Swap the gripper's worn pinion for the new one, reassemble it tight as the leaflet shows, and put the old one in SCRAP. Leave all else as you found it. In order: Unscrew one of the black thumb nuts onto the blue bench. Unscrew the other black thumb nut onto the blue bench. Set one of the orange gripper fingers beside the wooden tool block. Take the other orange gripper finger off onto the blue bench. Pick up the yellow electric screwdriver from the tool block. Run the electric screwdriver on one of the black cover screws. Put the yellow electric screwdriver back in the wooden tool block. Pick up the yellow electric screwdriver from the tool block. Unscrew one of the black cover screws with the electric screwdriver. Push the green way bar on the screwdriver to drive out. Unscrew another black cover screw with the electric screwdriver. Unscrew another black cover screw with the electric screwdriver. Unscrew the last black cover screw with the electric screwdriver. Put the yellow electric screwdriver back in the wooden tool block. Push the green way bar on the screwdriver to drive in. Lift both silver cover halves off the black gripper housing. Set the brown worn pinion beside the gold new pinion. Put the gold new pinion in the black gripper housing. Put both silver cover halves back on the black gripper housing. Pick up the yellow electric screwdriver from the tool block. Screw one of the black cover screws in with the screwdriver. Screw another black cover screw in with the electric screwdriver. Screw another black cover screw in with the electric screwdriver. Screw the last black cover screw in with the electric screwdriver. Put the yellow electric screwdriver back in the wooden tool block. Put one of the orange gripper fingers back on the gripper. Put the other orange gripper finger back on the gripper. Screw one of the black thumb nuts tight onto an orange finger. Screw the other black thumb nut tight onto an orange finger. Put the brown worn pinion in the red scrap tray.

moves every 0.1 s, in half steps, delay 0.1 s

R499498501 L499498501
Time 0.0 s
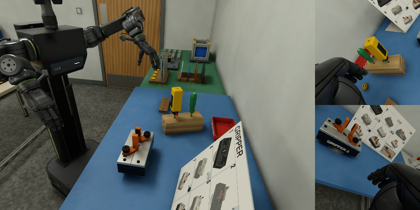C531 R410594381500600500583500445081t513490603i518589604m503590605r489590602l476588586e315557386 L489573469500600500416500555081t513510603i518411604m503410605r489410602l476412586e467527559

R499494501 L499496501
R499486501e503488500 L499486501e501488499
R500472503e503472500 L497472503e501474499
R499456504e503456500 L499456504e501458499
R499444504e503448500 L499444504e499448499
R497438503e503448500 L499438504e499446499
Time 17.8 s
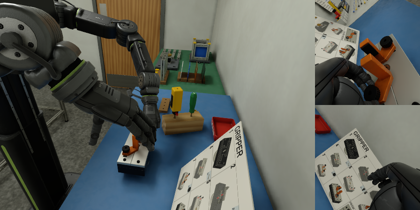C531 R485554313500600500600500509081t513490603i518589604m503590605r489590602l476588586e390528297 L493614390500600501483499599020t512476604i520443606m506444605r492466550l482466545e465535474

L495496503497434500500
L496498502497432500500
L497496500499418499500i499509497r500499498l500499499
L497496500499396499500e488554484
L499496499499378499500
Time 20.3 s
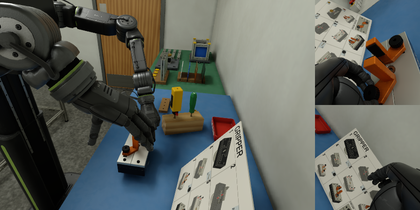C531 R484554313500600500600500509081t513490603i518589604m503590605r489590602l476588586e390528297 L493613390500600501462499592020t511475604i520442605m505442605r492466550l482467545e465531473

L499498501499406499500e490548494
L500498500499388499500
L499496499499374499500t504484495m500508497r500499499l500499499e484548443
L499496499500384497500t503488497i499506499m500506498
L500498500501456499500t501496499i500502500m500502500l500500501
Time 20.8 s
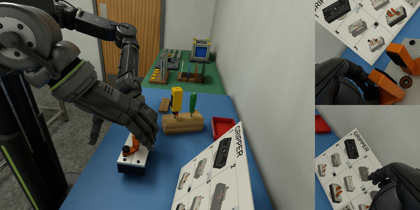C531 R484554314500600500600500509081t513490603i518589604m503590605r489590602l476588586e390528297 L492613390499600499410499543020t511475604i520442605m505442605r492466548l482466543e463541471

L499498501501540499500t499500500i500499500m500499500r500501501l500501501e505488518
L500498506500602500500t500501500i500498500m500498500
L499500507500622500500i500497500m500497500e516448549
L499498507500610500500i500498500
L499498504499590499500m500499500
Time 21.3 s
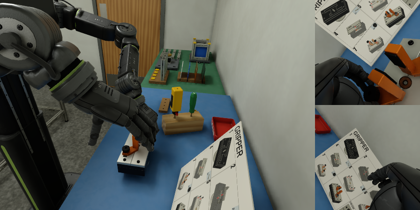C531 R485554314500600500600500509081t513490603i518589604m503590605r489590602l476588586e390528297 L492614390500600501421499561025t511477604i520440605m505441605r492466548l482466544e464539473

L499496501499576501500m500501500
L500496503499570501500t502499500i500504500m501504500r499500507l501501506e505474486
L504494501499568499500i500505500m501500500
L501494501497568500500i500505500e487562515
L499496501497570500500t500494499i499502499m500502499r500499501e481588507
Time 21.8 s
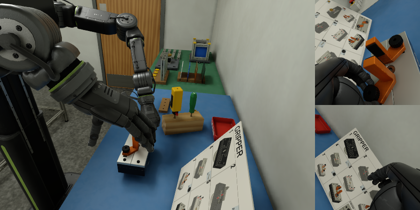C531 R484554313500600500600500509081t513490603i518589604m503590605r489590602l476588586e390528297 L493614390500600501471499596024t513477604i520441606m505441605r491467554l482467548e465531473

Lt500487496i499504498m499506498r500499498l500500499
L496498504497500500500t500481494i499507498m499509498l500500498
L497498503499456499500t500483494r500500498
L496498502500432500500t499487496m500506498r500500498l501500498e515432492
L496498502500428500500t501486495m500507497r500500498
